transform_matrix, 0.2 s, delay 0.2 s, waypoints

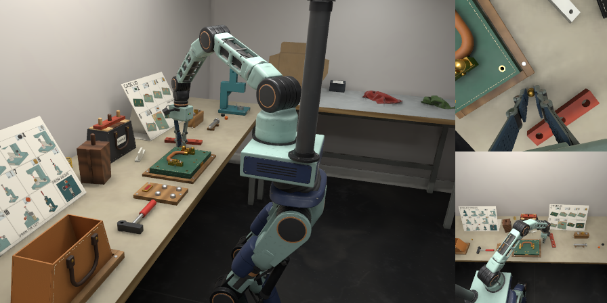R 525 -360 27, 0 1 -100, 97 -25 0, 17. Base. Camera -177 1207 638, 27 -90 -35, -95 -30 4
matrix: 0.249 0.968 0.000 0.525 0.968 -0.249 0.007 -0.360 0.007 -0.001 -1.000 0.027; gripper: 0.017
base: 0.000 0.000 0.000

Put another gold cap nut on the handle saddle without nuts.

matrix: 0.264 0.965 0.004 0.525 0.965 -0.264 0.010 -0.360 0.011 0.001 -1.000 0.035; gripper: 0.000
